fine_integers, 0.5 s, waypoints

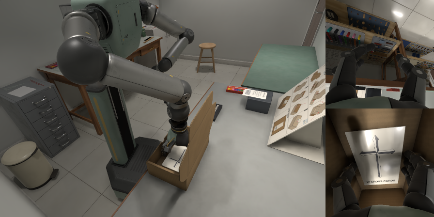R 442 -339 801, 0 0 -100, -98 21 0, 113, tips 0 -65 145, 23 64 147, 0 65 147, -23 63 147. L 282 138 735, 41 0 -91, 0 100 0, 99, tips 0 49 145, 23 -19 146, 0 -69 146, -23 -47 147. Base. Camera 568 -808 1388, -29 76 -58, 95 30 -9
44242,-33855,80054,-19741,24399,49,11277,0,-6499,14494,2303,6386,14669,0,6549,14679,-2303,6295,14684,28162,13827,73515,-30,27178,21,9948,0,4865,14483,2303,-1931,14642,0,-6853,14648,-2303,-4745,14675,0,0,0

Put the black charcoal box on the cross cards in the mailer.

42549,-32858,89731,-19733,24383,10,11147,0,-6546,14523,2303,6341,14669,0,6327,14683,-2303,6373,14684,28171,13810,73525,-32,27162,6,9946,0,4898,14481,2303,-1924,14648,0,-6876,14642,-2303,-4785,14675,5,8,1
